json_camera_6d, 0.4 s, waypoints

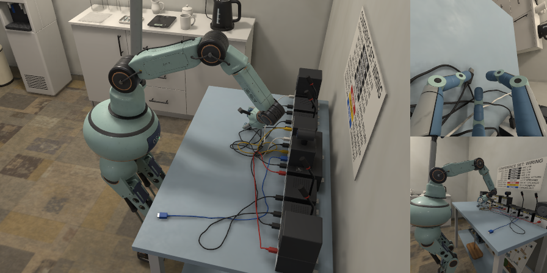R 208 -72 1649, -23 8 97, 73 -65 22, 32, tips 0 -24 145, 21 12 145, -20 12 145. Base. Camera 1027, 0 -78 -62
{"arm": {"position": [0.208, -0.072, 1.649], "rotation": [-0.644, -0.760, -0.092, 0.731, -0.646, 0.221], "gripper": 0.032, "thumb": [0.000, -0.024, 0.145], "index": [0.021, 0.012, 0.145], "middle": [-0.020, 0.012, 0.145]}, "base": [0.000, 0.000, 0.000]}

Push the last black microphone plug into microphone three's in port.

{"arm": {"position": [0.207, -0.054, 1.672], "rotation": [-0.662, -0.746, -0.068, 0.711, -0.655, 0.257], "gripper": 0.017, "thumb": [0.000, -0.016, 0.142], "index": [0.011, 0.006, 0.141], "middle": [-0.009, 0.006, 0.141]}, "base": [0.000, 0.000, 0.000]}
